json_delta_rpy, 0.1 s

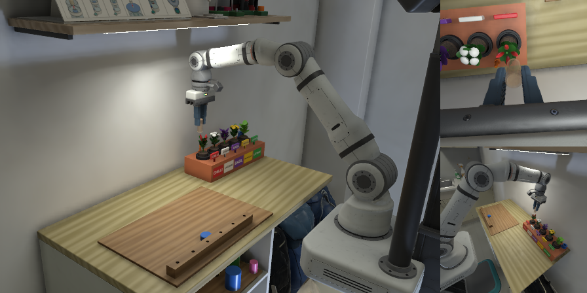R 706 -32 215, 0 0 -100, 3 100 0, 20. Base. Camera -215 1119 665, 55 -76 -35, -80 -59 3

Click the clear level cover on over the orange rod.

{"arm": {"position": {"x": 7.1, "y": -9.3, "z": -4.5}, "grip": 0.08}}
